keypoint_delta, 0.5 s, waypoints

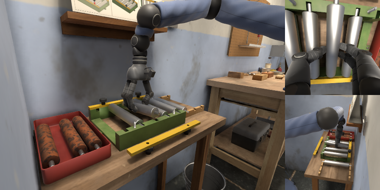R -14 221 599, -2 99 -13, -79 -9 -61, 33, tips 0 -28 176, 15 27 177, -15 27 177. Base. Camera 298, 1 27 96, 100 -2 0

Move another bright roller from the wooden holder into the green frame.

R496499504489500493512502511t500527489i500478493m500479493 B500500500
